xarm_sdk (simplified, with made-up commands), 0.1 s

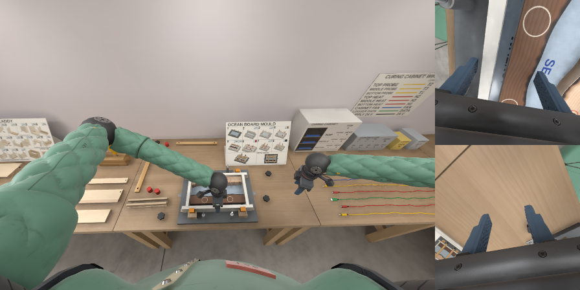R 502 -414 141, 0 0 -100, -93 36 0, 51. L 460 -3 60, 0 1 -100, 100 2 0, 86. Base. Head 0 46. Camera 144 -5 831, 69 0 -72, 0 -100 0
right.set_servo_cartesian([501.5, -413.7, 140.6, 180.0, 0.2, -110.9])
right.set_gripper_position(397)
left.set_servo_cartesian([460.0, -3.3, 59.9, -179.8, -0.3, 91.2])
left.set_gripper_position(661)
base.move(0.0, 0.0, 0.0)
head.move(-0.1, 45.8)

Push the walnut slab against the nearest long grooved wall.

right.set_servo_cartesian([501.5, -413.5, 140.8, 180.0, 0.1, -110.9])
left.set_servo_cartesian([449.3, -3.2, 46.6, -179.9, -0.3, 91.3])
head.move(0.0, 45.6)
